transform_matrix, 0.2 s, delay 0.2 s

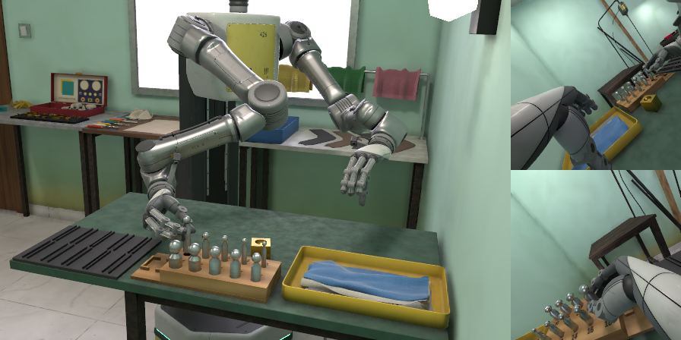R 525 -564 870, 93 16 -34, 17 -99 -1, 11, tips 16 38 134, 26 65 135, 7 65 135, -11 47 60. L 716 -213 928, 13 -48 -87, -24 84 -49, 93, tips 10 4 133, 25 -106 136, 6 -106 136, -11 -107 132. Base. Camera 1356 -1152 1303, -69 66 -28, 69 73 2
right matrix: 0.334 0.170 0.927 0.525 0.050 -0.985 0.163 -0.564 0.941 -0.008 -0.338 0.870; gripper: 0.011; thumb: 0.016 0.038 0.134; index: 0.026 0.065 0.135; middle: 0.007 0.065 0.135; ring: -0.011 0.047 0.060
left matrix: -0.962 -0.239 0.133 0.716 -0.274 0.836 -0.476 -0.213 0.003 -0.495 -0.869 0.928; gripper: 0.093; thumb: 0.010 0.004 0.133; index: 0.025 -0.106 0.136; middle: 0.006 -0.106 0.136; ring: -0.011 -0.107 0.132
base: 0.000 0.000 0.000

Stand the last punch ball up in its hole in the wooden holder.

right matrix: 0.335 0.170 0.927 0.526 0.050 -0.985 0.163 -0.564 0.941 -0.009 -0.339 0.862; gripper: 0.000; thumb: 0.016 0.070 0.119; index: 0.023 0.048 0.129; middle: 0.006 0.050 0.128; ring: -0.011 0.046 0.060
left matrix: -0.962 -0.239 0.133 0.716 -0.274 0.836 -0.477 -0.213 0.003 -0.495 -0.869 0.928; gripper: 0.094
